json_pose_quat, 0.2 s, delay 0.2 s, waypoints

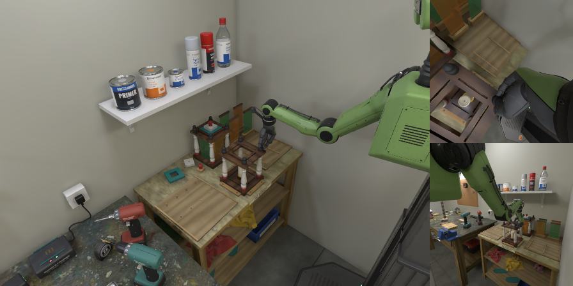R 594 -181 237, 8 55 -83, -11 -82 -56, 21, tips 16 27 124, 24 63 125, 5 63 124, -11 44 55. Base. Camera 141 854 1067, 48 -66 -58, -83 -56 -5
{"arm": {"position": [0.594, -0.181, 0.237], "rotation": [0.291, -0.954, 0.063, -0.024], "gripper": 0.021, "thumb": [0.016, 0.027, 0.124], "index": [0.024, 0.063, 0.125], "middle": [0.005, 0.063, 0.124], "ring": [-0.011, 0.044, 0.055]}, "base": [0.000, 0.000, 0.000]}

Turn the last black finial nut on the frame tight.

{"arm": {"position": [0.591, -0.178, 0.237], "rotation": [0.264, -0.826, 0.475, -0.149], "gripper": 0.007, "thumb": [0.021, 0.046, 0.118], "index": [0.022, 0.052, 0.122], "middle": [0.006, 0.056, 0.122]}}
